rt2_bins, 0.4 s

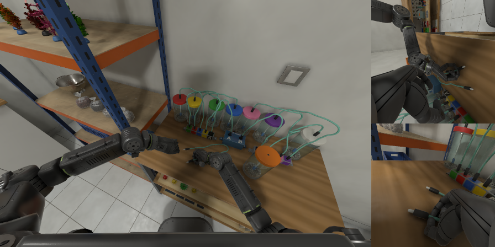R 442 -47 -2, -11 45 -89, 97 23 0, 0, tips 15 30 90, 16 44 92, 5 37 59, -8 34 53, -18 33 48. L 440 60 170, 69 -28 -67, 49 86 14, 16, tips 14 -19 91, 14 -59 92, 5 -36 62, -8 -34 55, -18 -33 50. Base. Head 0 49. Camera 131 1 671, 66 0 -75, 0 -100 0

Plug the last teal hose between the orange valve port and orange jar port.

0 128 127 161 130 128 130 254 127 126 132 127 129 132 128 128 125 128 128 126 128 128 126 128 128 128 128 128 128 205 128 128 128 128 128 128 128 128 128 128 128 128 128 128 128 128 128 128 128 128
